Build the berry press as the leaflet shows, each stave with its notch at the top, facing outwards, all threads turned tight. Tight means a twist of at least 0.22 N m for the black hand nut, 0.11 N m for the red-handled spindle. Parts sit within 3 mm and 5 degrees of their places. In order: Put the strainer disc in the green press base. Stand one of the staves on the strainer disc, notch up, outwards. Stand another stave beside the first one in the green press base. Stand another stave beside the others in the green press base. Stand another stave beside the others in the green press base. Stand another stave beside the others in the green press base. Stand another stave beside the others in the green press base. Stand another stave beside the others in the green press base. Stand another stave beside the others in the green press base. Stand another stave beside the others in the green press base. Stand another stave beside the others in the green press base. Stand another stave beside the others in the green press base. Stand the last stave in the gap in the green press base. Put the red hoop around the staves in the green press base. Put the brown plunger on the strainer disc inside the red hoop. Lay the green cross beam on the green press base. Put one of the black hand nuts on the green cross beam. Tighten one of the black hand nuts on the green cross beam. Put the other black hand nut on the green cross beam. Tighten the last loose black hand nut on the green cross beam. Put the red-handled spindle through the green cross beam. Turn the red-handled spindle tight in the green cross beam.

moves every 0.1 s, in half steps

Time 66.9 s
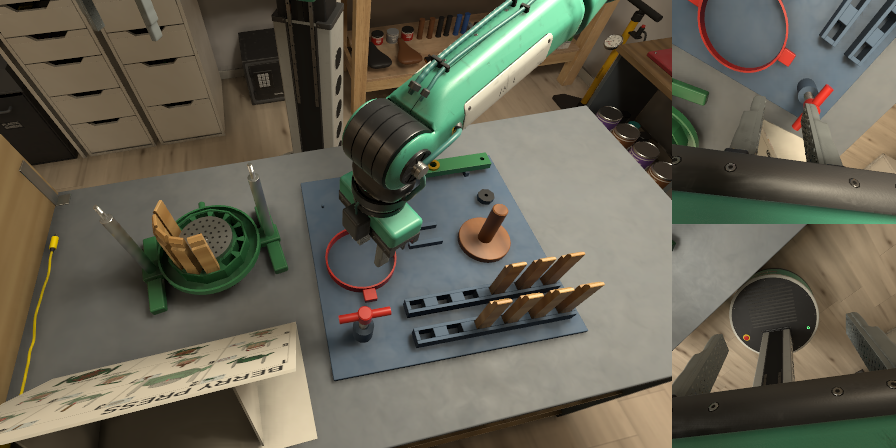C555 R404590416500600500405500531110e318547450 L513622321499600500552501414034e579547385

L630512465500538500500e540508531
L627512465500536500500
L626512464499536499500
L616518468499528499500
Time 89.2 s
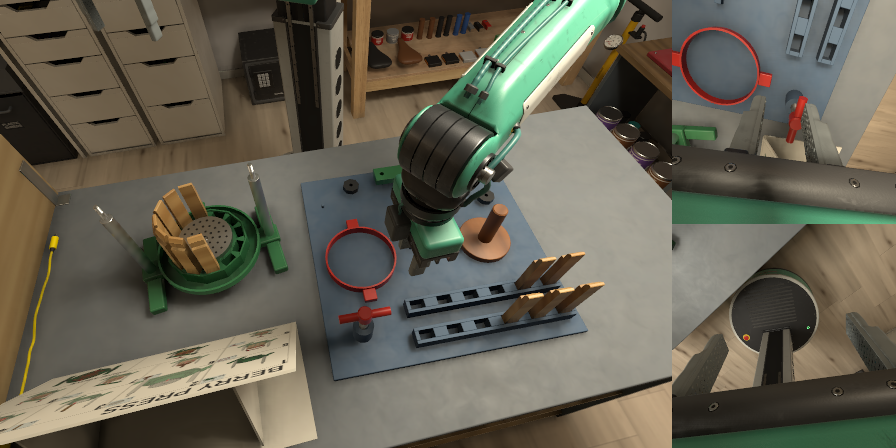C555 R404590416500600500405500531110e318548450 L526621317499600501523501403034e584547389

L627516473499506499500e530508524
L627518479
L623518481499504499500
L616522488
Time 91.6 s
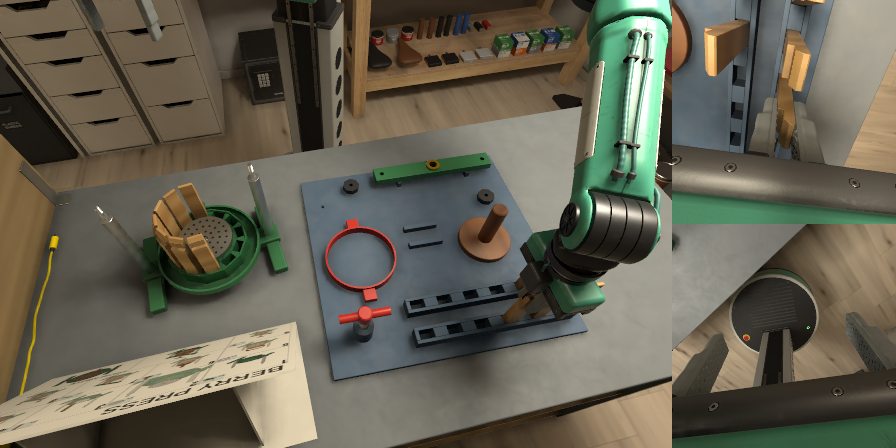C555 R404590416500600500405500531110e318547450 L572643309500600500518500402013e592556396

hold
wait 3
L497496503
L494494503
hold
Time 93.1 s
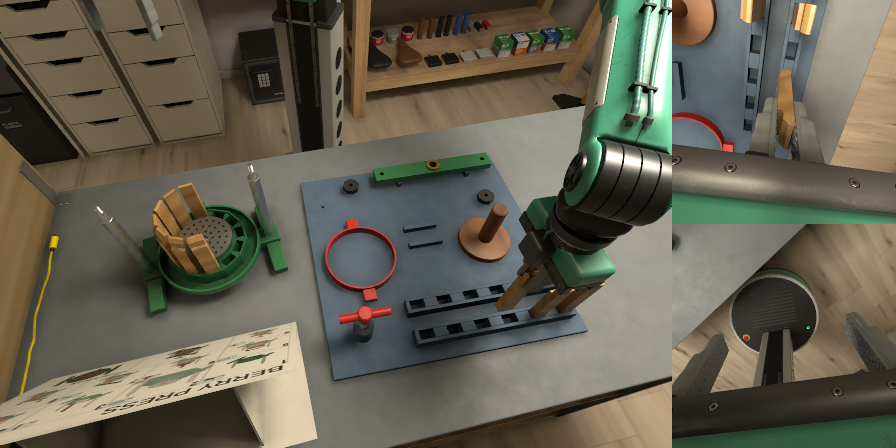C555 R404590417500600500405500531110e318547450 L562623310500600500517500401013e594549398

L381432518501506499500
L376440521500508500500e470474473
L372448528501510501500e466474472
L372452534501512501500e462478468
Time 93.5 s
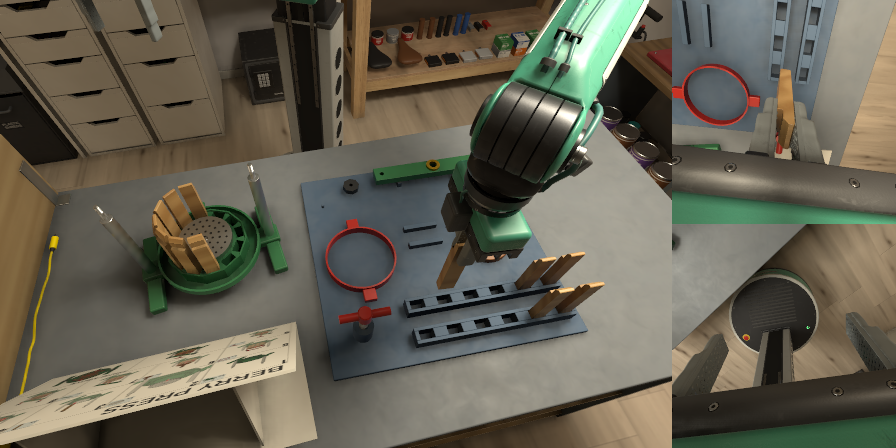C555 R404590416500600500405500531110e318548450 L535611315500600500511500401013e589544393

L369456539500512500500e456478465
L369458539500510500500e450480462
L370462544500510500500e447484462
L372464545501512501500e442478462
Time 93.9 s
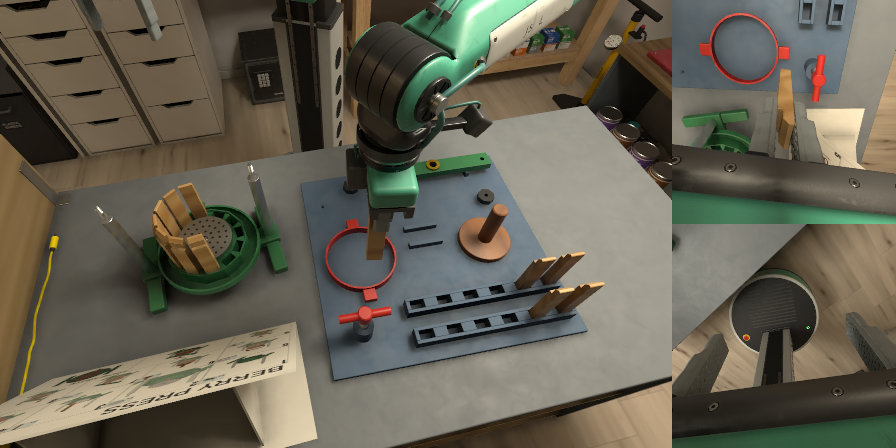C555 R404590416500600500405500531110e318547450 L507602324501600500503500400013e579540386

L372468551501512501500e435478461
L373470552500512500500e430480462
L375474556499512501500e426480464
L376476560500510500500e423482467
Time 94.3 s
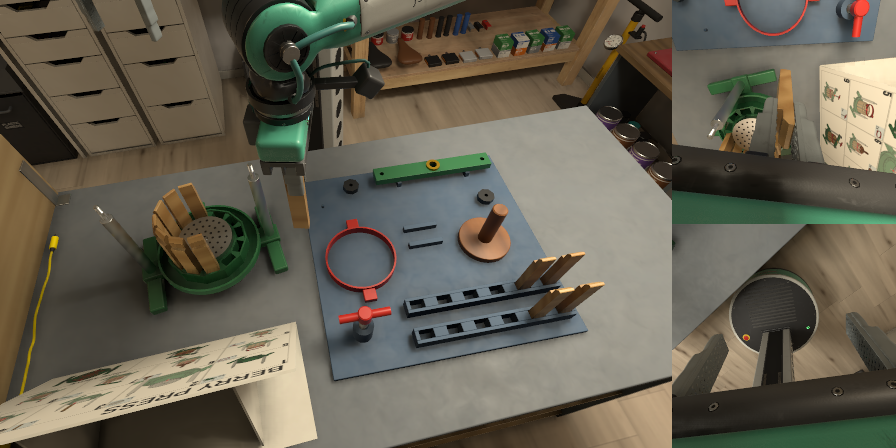C555 R404590416500600500405500531110e318547450 L480597335501600500494500400013e565534379

L376478563501510501500e415484467
L379482566501510501500e411484471
L380486570500510500500e408488474
L382492575499510501500e402492477
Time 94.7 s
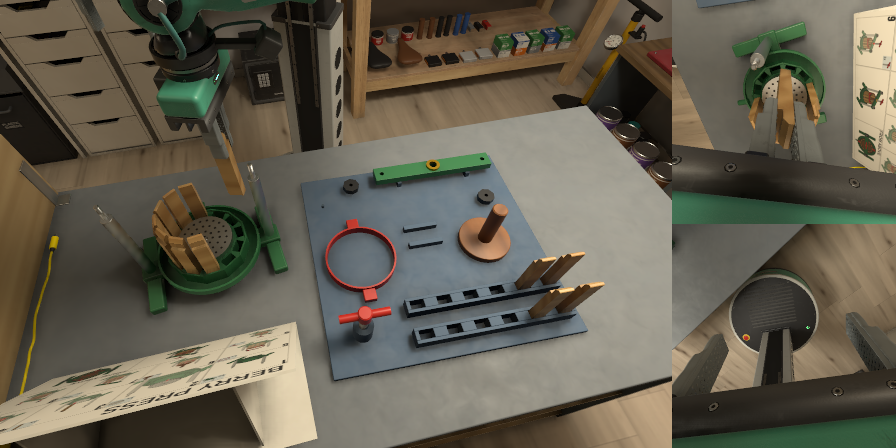C555 R404590416500600500405500531110e318547450 L453594349501600500486500401013e546531372

L393502572499508501500e408494482
L410514566501506501500e415502487
L441522549
L471524527
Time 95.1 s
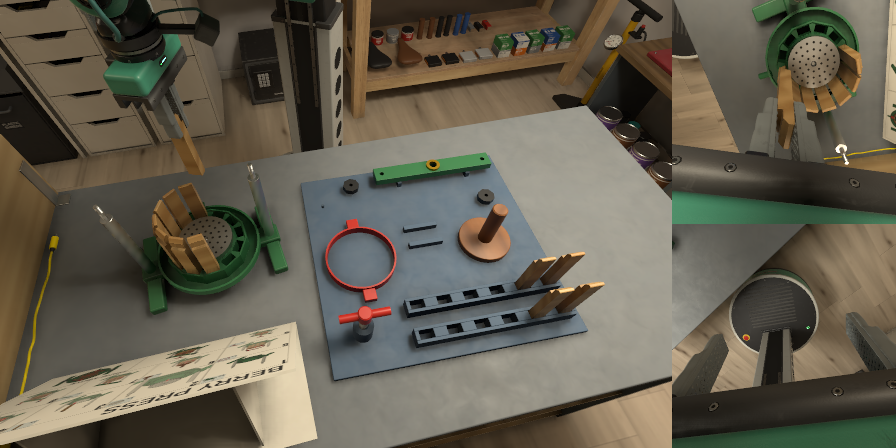C555 R403590417500600500405500531110e318547450 L436597361501600500483501401013e530530369

L492516511
hold
hold
hold
hold
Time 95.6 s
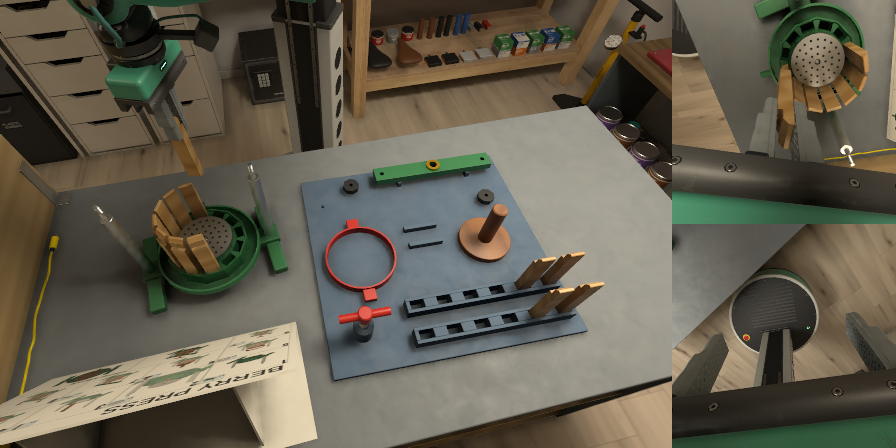C555 R404590417500600500405500531110e318547450 L435599362500600501483501401013e528531369

hold
L504500501
L506500500
hold
hold
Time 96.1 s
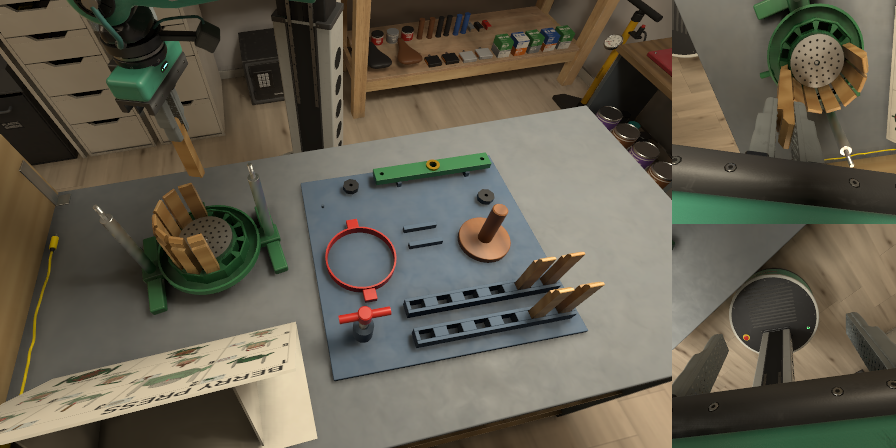C555 R404590417500600500405500531110e318547450 L436599362500600501483501401013e529532369

hold
L503522503
L506548503
L507572501e496538493
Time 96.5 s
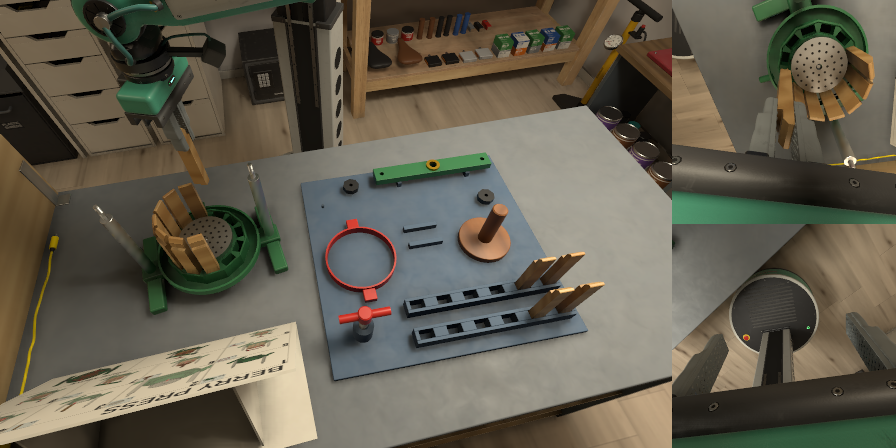C555 R404590417500600500405500531110e318547450 L436606362500600501483501401013e529534368

L506584500e493542493
L503592503e490548493
L500586503e489544494
L500566503
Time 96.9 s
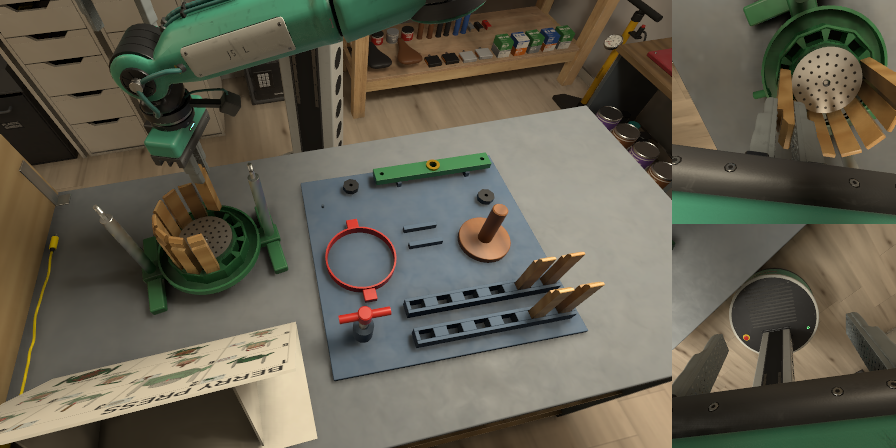C555 R404590416500600500405500531110e318547450 L437625361500600501483501401013e527543367

L501546501
L503538503
L501532501
L501530501
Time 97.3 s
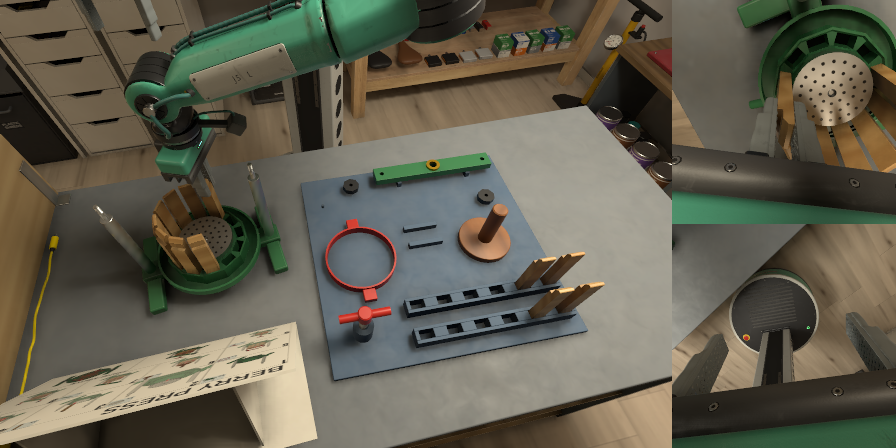C555 R404590417500600500405500531110e318547450 L437634361500600501483501401013e526549367

L501528501
L503516503
L503504503
hold
hold
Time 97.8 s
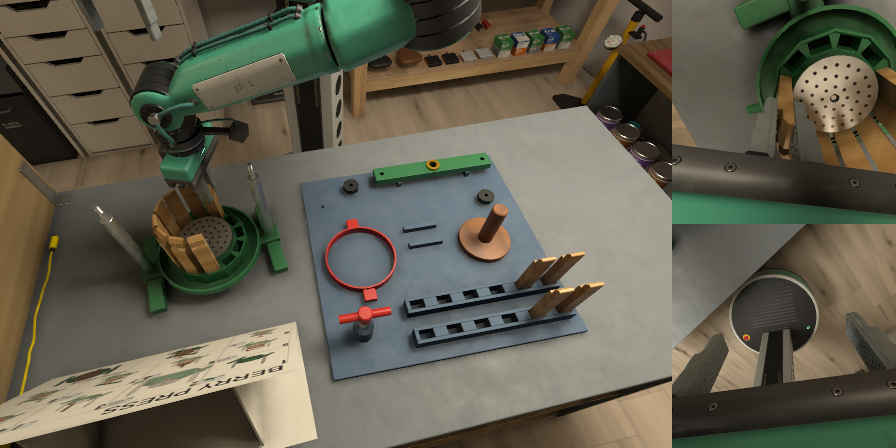C555 R404590417500600500405500531110e318547450 L437636362500600500483500401013e525551367

L501500501500500500513
hold
hold
hold
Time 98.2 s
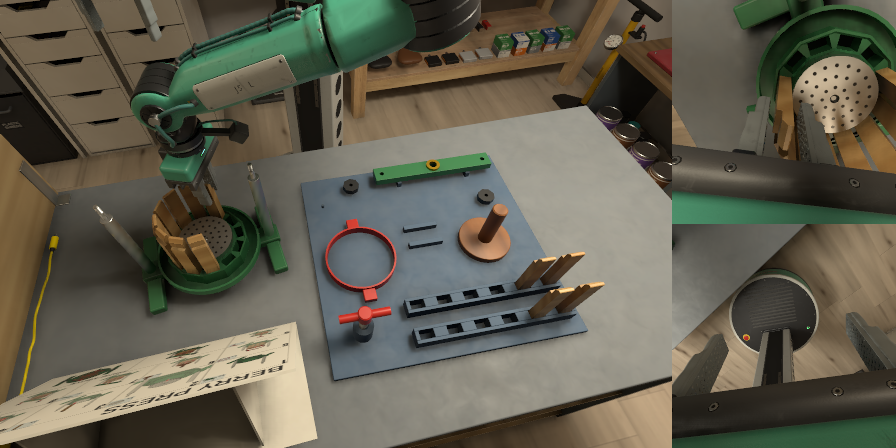C555 R404590416500600500405500531110e318547450 L437637361500600500483500401026e525551367

L501486501
L501466501
L504438501e504466501
L507410501e513448504
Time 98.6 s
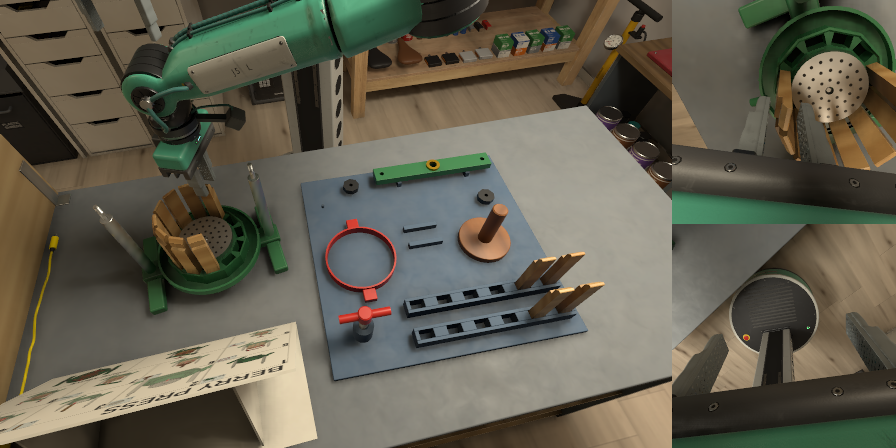C555 R404590416500600500405500531110e318547450 L437628361500600500483500401026e526547367

L521398496e530446507
L549398490500498500500e554452511
L580414481500494500508e582460516
L606438475500492500500e601472523
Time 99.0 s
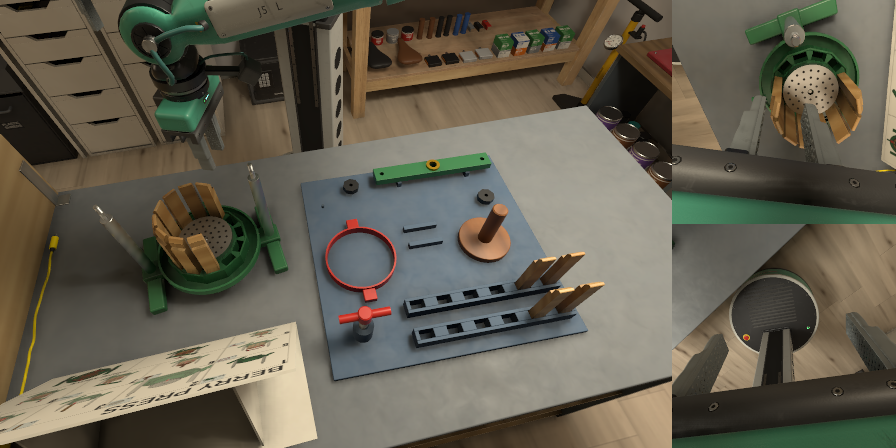C555 R404590417500600500405500531110e318547450 L449608358500600500486500401034e539536369

L620462472500492500500
L626476472501490499500
L626490472501490499500e604504540
L628498469500490500500e601508546
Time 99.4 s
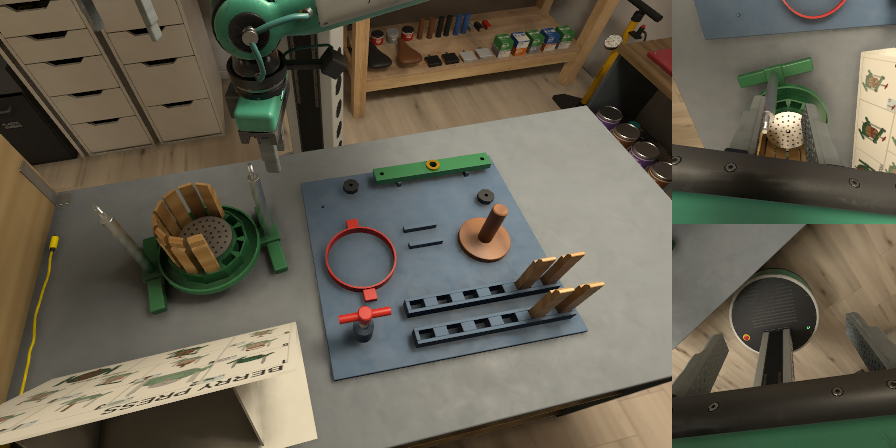C555 R404590416500600500405500531110e318547450 L477604351499600500493500400034e563535377

L627504471500490500500e597516550
L626510472499490499500e587518552
L626516472500490497500e580522553
L624518471500490497500e570524552
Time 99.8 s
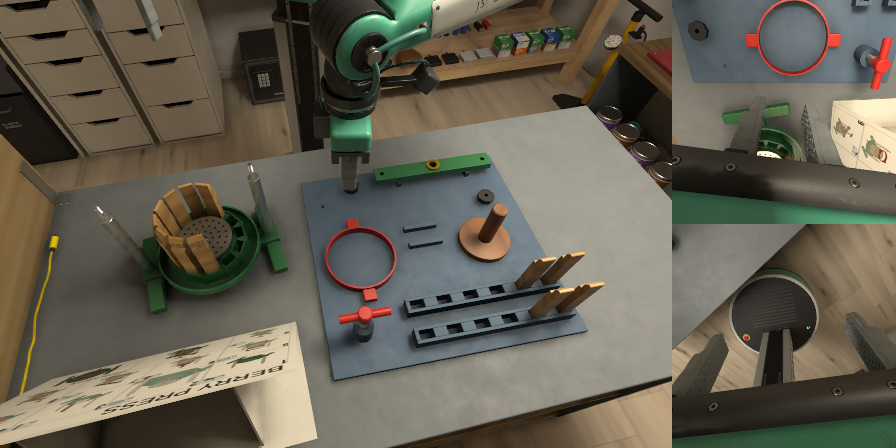C555 R404590417500600500405500531110e318547450 L504607344500600500500500400034e583539389

L624522471500490500500e567526555
L623524472500490500500e554520550
L626528472499490499500
L623530472499490499500
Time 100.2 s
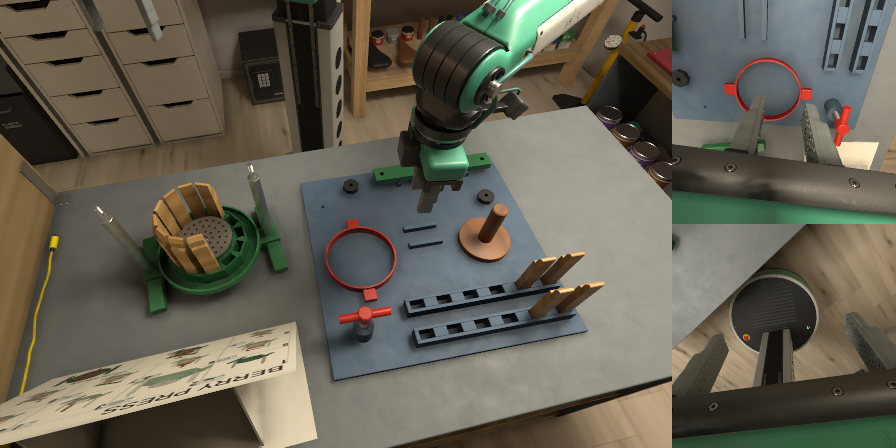C555 R404590416500600500405500531110e318548450 L531612338499600500508500400034e597544402

L623532472499490499500
L620536472500490497500
L619536471499490499500e520510528
L619538471500490500500e514506520
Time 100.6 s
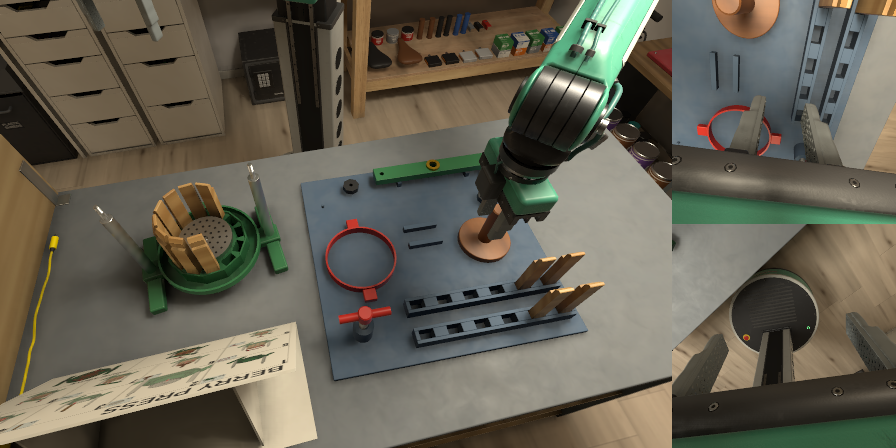C555 R404590416500600500405500531110e318547450 L558621331500600500515500401034e604548410

L616538474499492499500
L603538478
L579530482499498499500
L554520488
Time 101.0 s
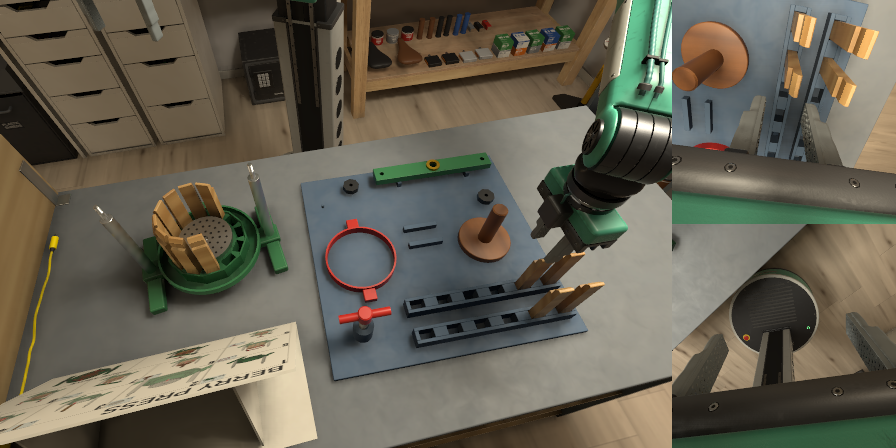C555 R404590416500600500405500531110e318547450 L579629326500600500518500402034e606550413

L525510494
L508502500
L500498503
hold
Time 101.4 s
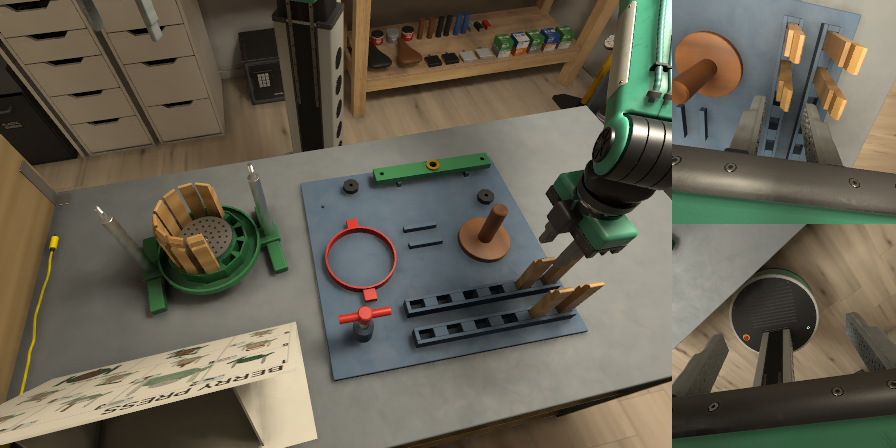C555 R404590416500600500405500531110e318547450 L581630325500600500518500402034e606551413

hold
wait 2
L494496503
hold
hold
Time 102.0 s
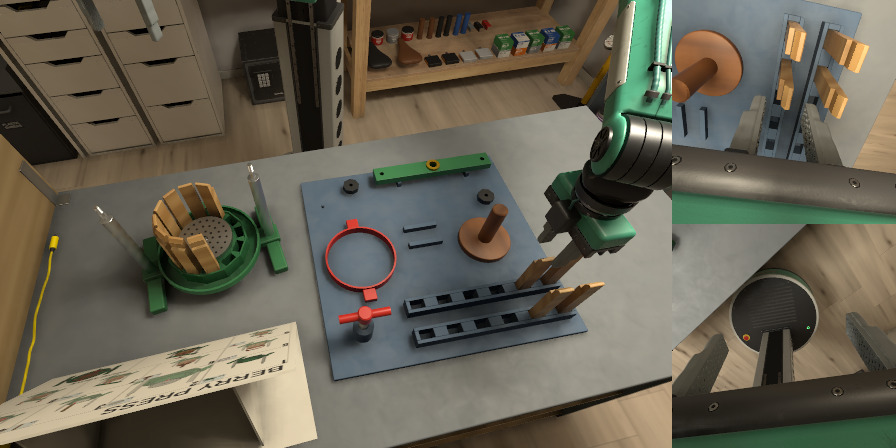C555 R404590416500600500405500531110e318547450 L580630325500600500518500402034e606551413

hold
L503514503
L506532503
L503544503
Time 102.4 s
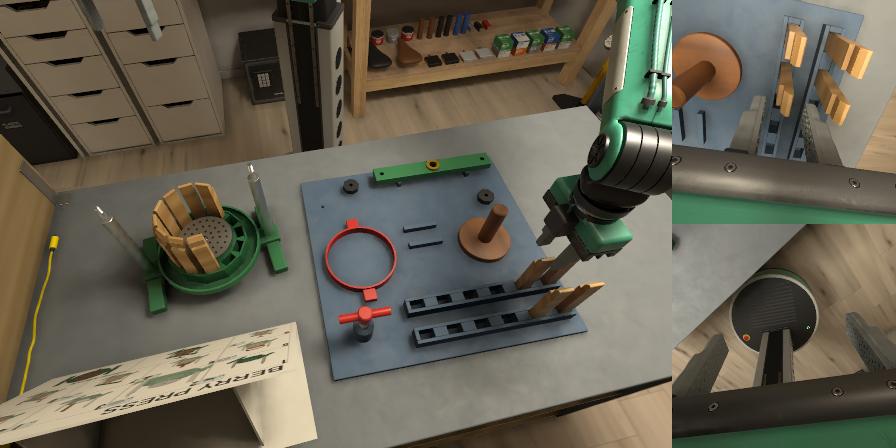C555 R404590416500600500405500531110e318547450 L581633325500600500518500402034e605552412

L500546503
L500538503
L500524503
L499510504e494498489
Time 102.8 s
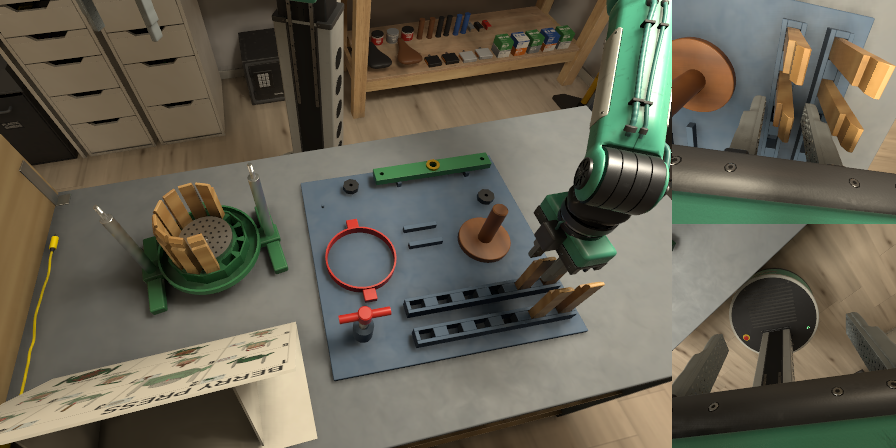C555 R404590416500600500405500531110e318547450 L581642325500600500518500402034e604554410

hold
hold
L497498503500500500473
hold
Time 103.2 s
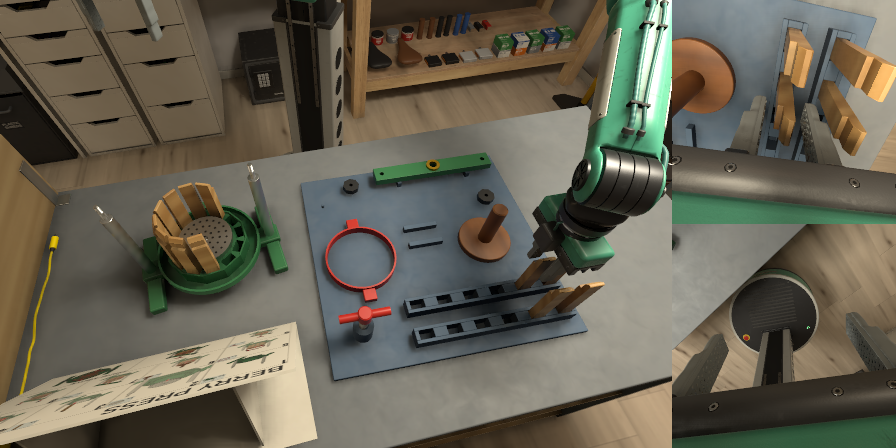C555 R404590416500600500405500531110e318547450 L581643325500600500518500402024e604553410

hold
L500496503
hold
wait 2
L499474501
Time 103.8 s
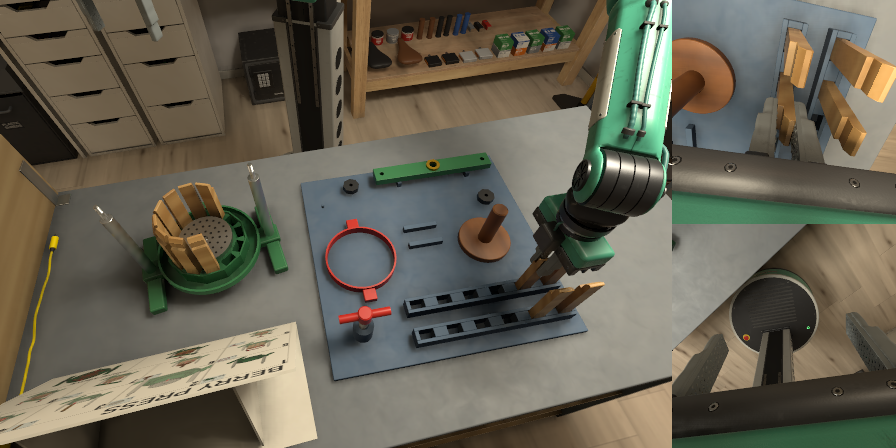C555 R404590416500600500405500531110e318547450 L581643325500600500518500402013e604553410

L496452501
L487436499
L474430495
L440434484500502500500
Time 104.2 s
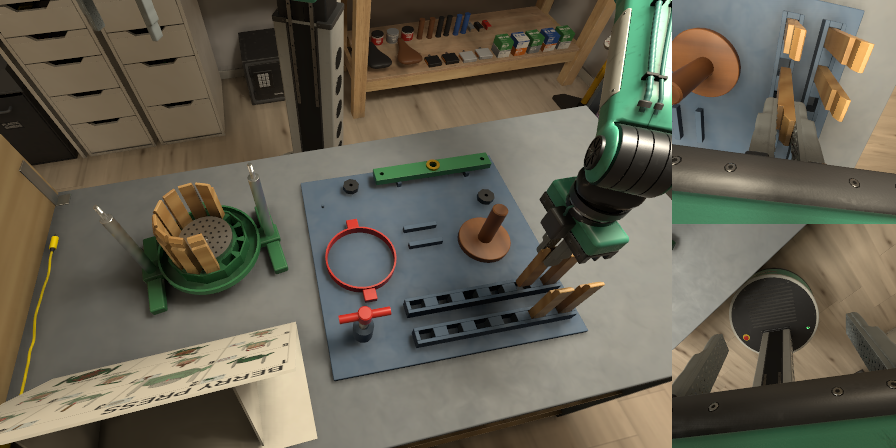C555 R404590417500600500405500531110e318547450 L579631324500600500518500402013e605551412

L405442477500506500500e466480452
L381450476500514500500e457478444
L370454481500520500500e450476440
L367458490500524500500
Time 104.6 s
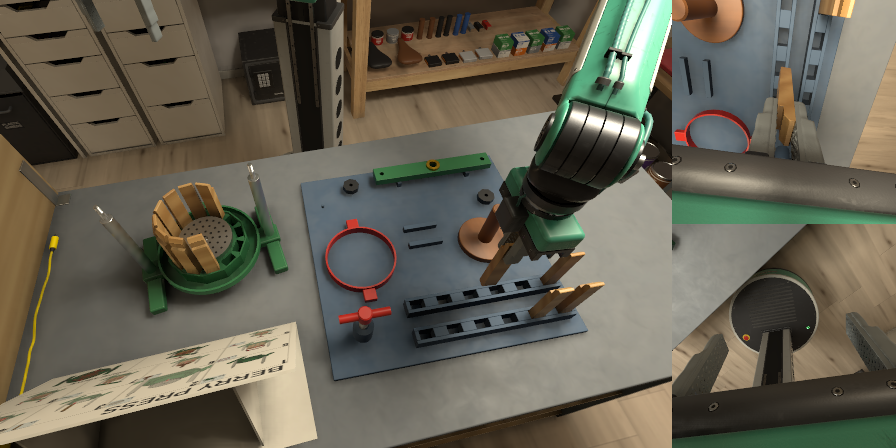C555 R404590416500600500405500531110e318547450 L555620319500600500509500400013e597546402

L366460497500528500500
L366464505500528500500
L363466511501528501500e439478448
L364468515500528503500e433474448
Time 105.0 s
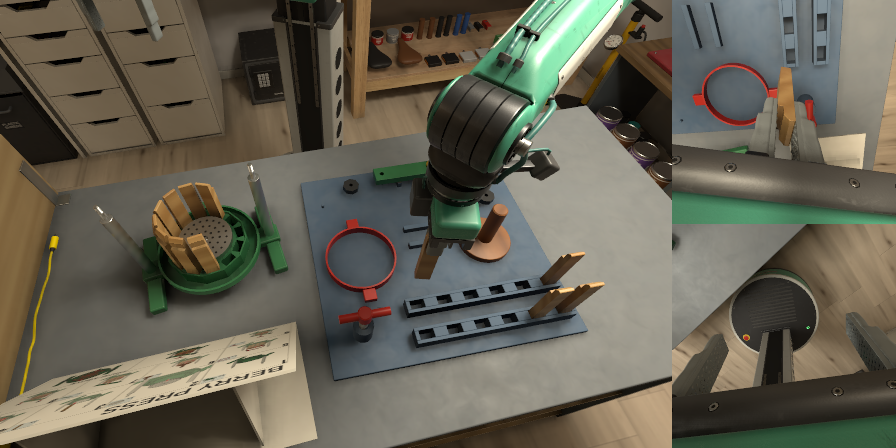C555 R404590416500600500405500531110e318547450 L526613319501600500488501401013e586542391

L366466522499528501500
L367468532500528500500
L369470539500528500500
L372472545500528500500e425480460
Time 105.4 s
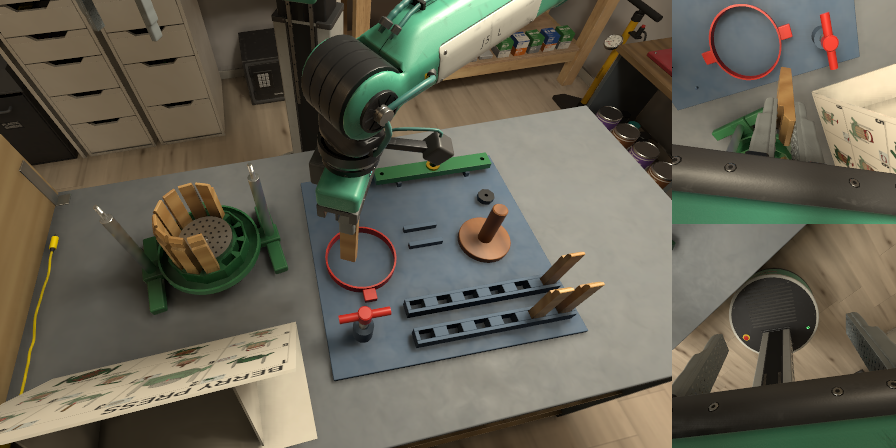C555 R404590416500600500405500531110e318547450 L497606325501600500468500405013e572539381

L375474551500528500500e422480462
L376476558500528503500e423484467
L379478566500528503500e422484471
L382478572500528500500
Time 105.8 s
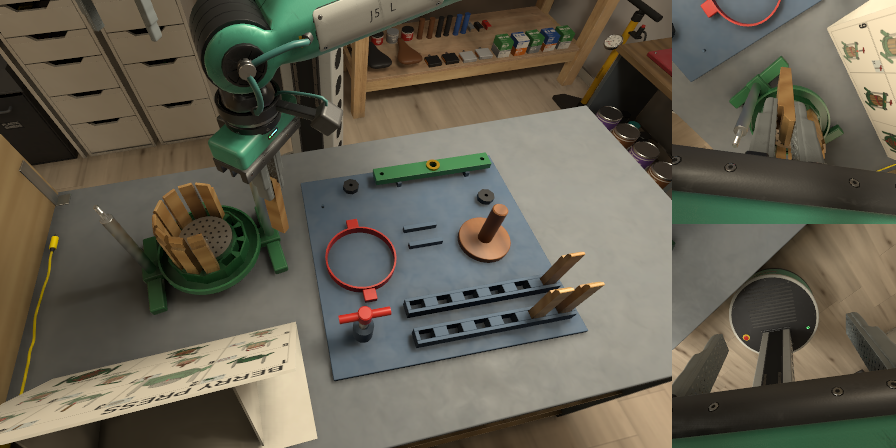C555 R404590416500600500405500531110e318547450 L470601337500600500448500414013e556534375

L388480577500524500500
L396484580501518501500e421490481
L413488574501512501500e429488486
L440496559e445496491
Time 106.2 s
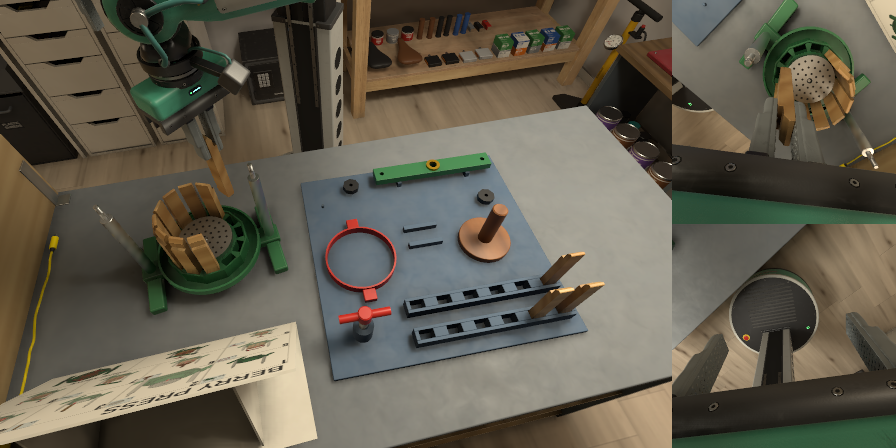C555 R404590416500600500405500531110e318547450 L448598353501600500437501423013e539531371

L465502538e466500495
L487502518
hold
hold
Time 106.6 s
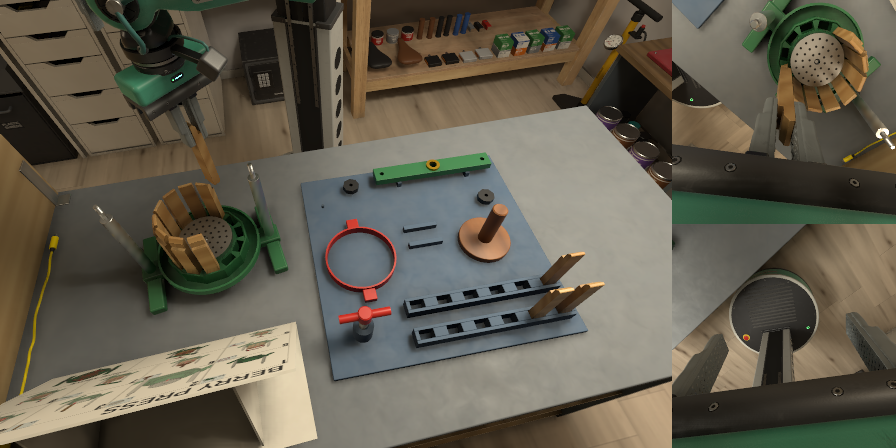C555 R404590417500600500405500531110e318547450 L443599358500600500436501423013e535530370

L501498501
hold
hold
L503500503
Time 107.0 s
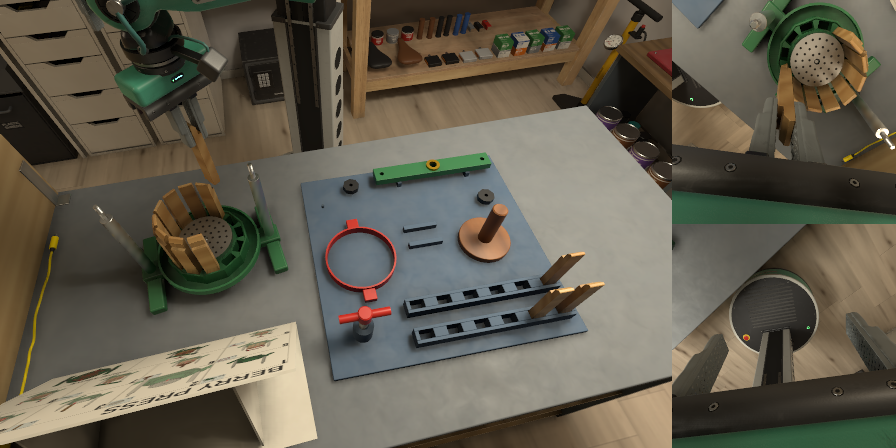C555 R404590417500600500405500531110e318547450 L443599358500600501436501423013e535531370

L504500501
hold
hold
hold
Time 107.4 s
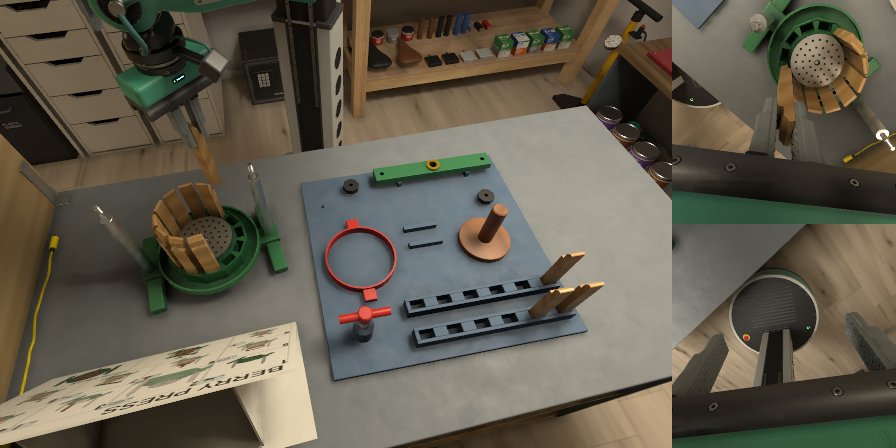C555 R404590417500600500405500531110e318547450 L443599358500600501436501423013e535531370

L500520503
L501546504
L503572503
L501586501e489542492
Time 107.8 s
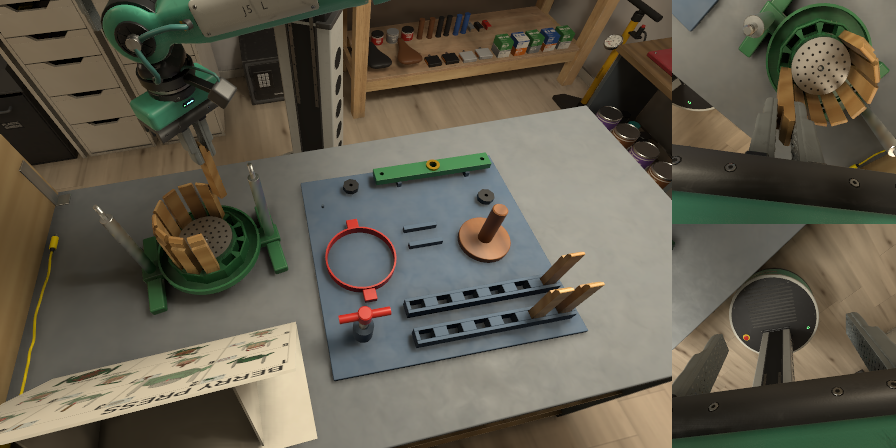C555 R404590417500600500405500531110e318547450 L443611358500600501436501423013e535536369

L501590501e483544492
L501584501e487546493
L500566503e489540494
L500548503e491526497
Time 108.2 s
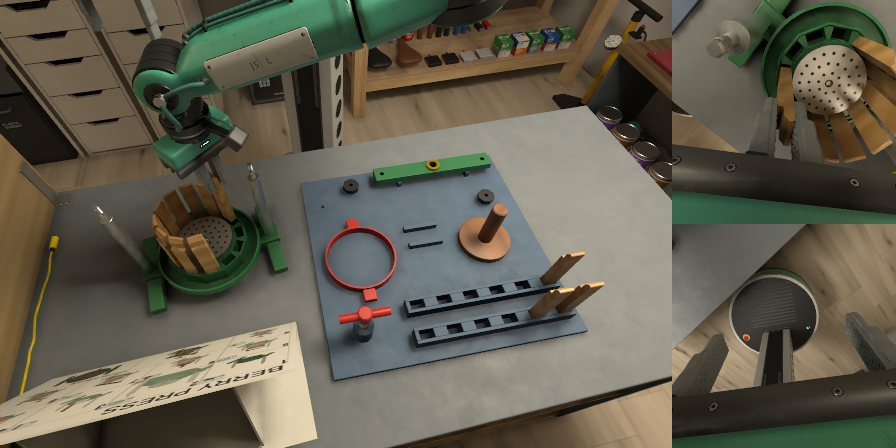C555 R404590416500600500405500531110e318547450 L443627358500600501436501423013e532545367

L501536501
L503534503
L501530501
L501528501
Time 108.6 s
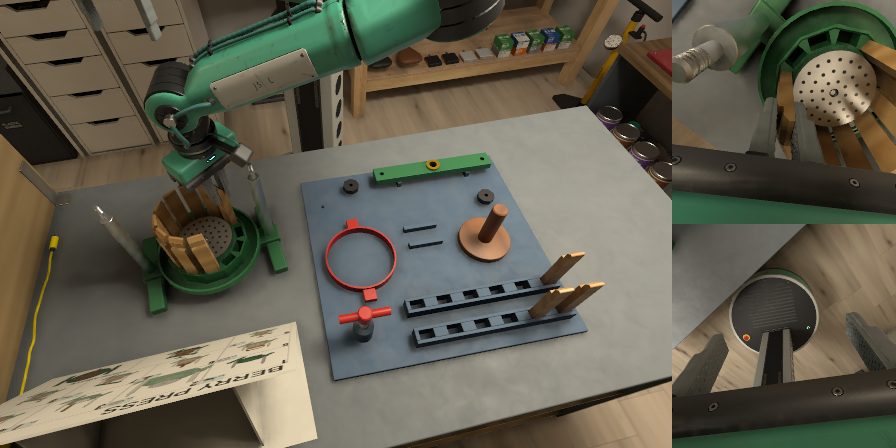C555 R404590417500600500405500531110e318547450 L443635358500600501436501423013e531549367

L501516501
hold
hold
L501498501
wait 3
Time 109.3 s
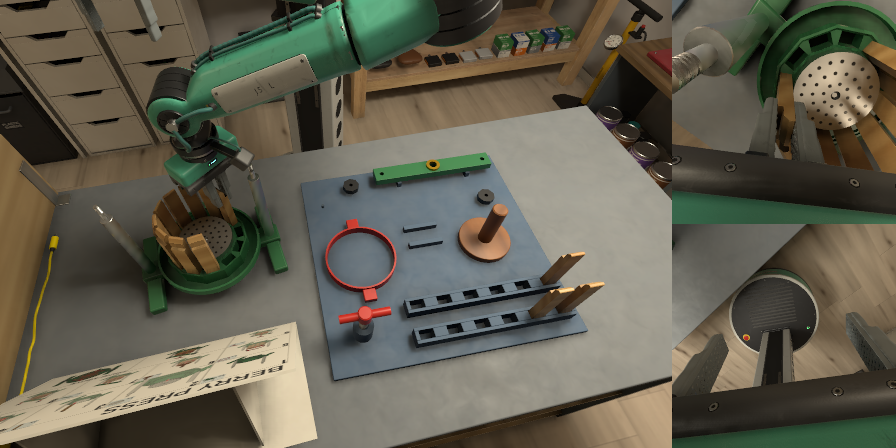C555 R404590416500600500405500531110e318548450 L443636358500600501436501423013e531550367

L501498501500500500513
hold
hold
hold
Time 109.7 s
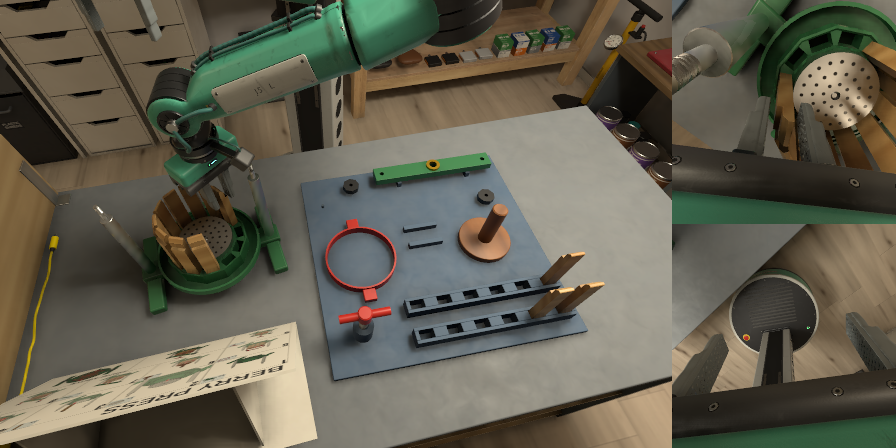C555 R404590417500600500405500531110e318547450 L443636358500600501436501423026e531550367

L500490503
L501472501
L503446500
L504414501
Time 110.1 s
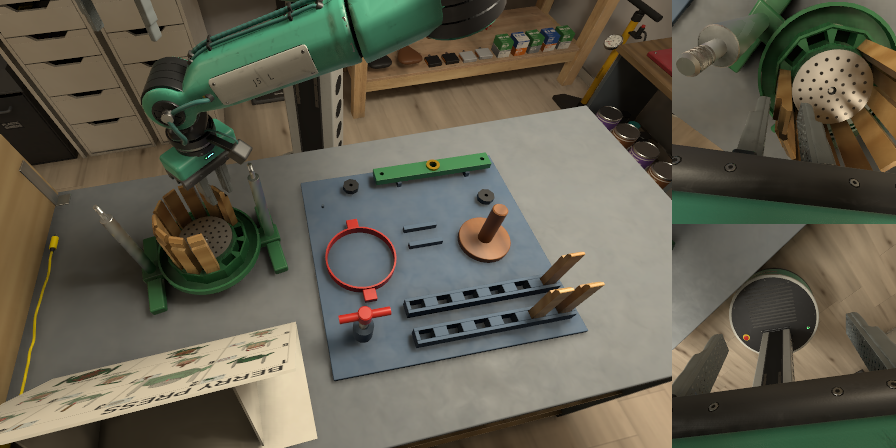C555 R404590416500600500405500531110e318547450 L443631358500600501436501423026e532547367

L516394498499498499500e526444508
L535386490499494499500e540436514
L563394481500488500508
L592416472500482500500
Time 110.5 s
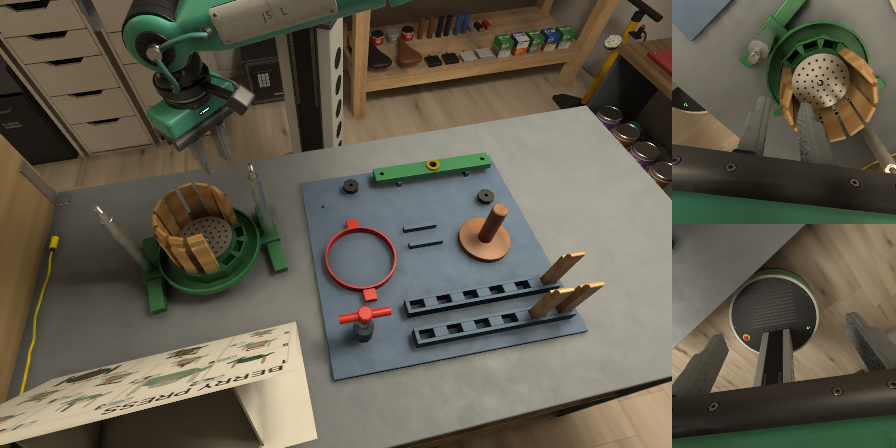C555 R403590417500600500405500531110e318548450 L450608356500600500440500420033e541535370

L613444465500478500500e596482530
L623472461500478500500e598494535
L626490461500476500500e595508537
L627502459501476499500e592518540
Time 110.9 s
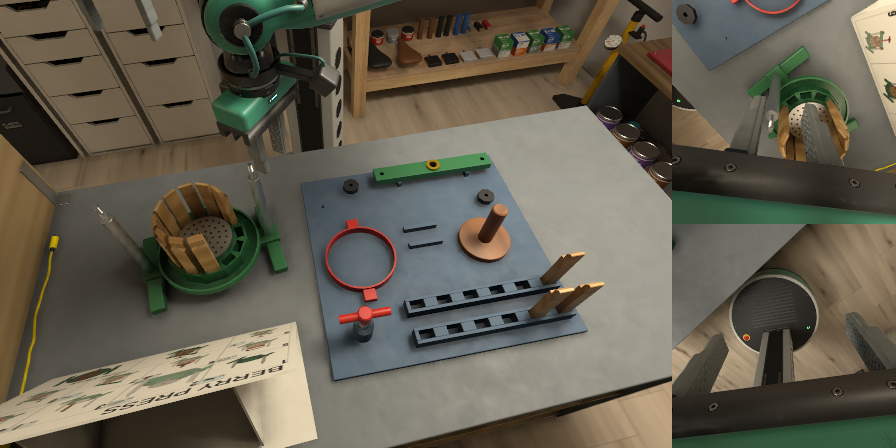C555 R404590416500600500405500531110e318547450 L476600347500600500455500411034e564533378

L624512462501476499500e582518542
L626520461500476500500e577520545
L623524461499476499500e571524545
L624526462499476499500e558524541
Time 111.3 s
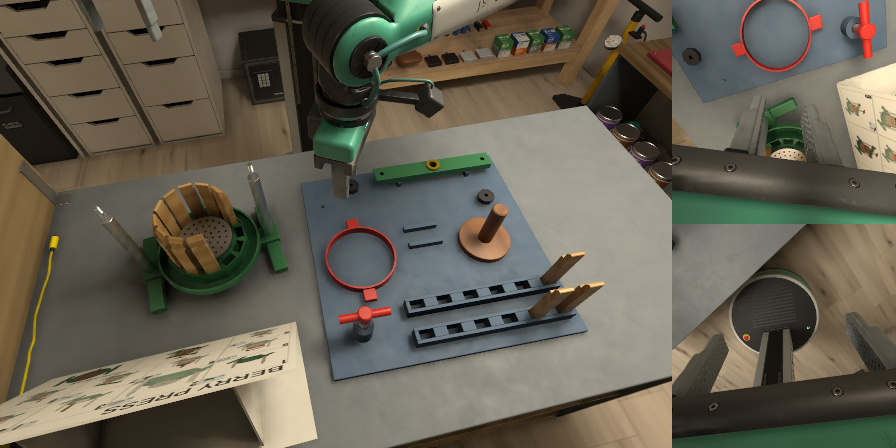C555 R404590416500600500405500531110e318548450 L503604338500600500471500404034e582538388

L621530462500476500500e551522539
L623534461500474500500e547526538
L618536462500476497500e537520534
L618536462499476499500
